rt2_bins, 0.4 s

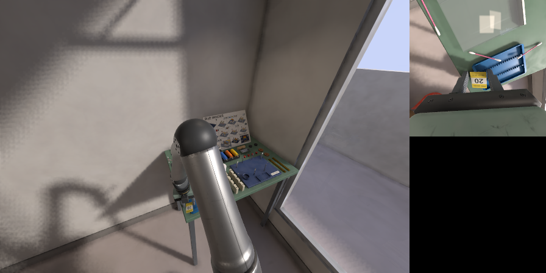R 448 12 17, -4 -14 -99, -28 -95 14, 44. Base. Camera 14 113 718, 77 -35 -53, -41 -91 0

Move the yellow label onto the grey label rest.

0 128 128 128 128 128 128 170 128 128 128
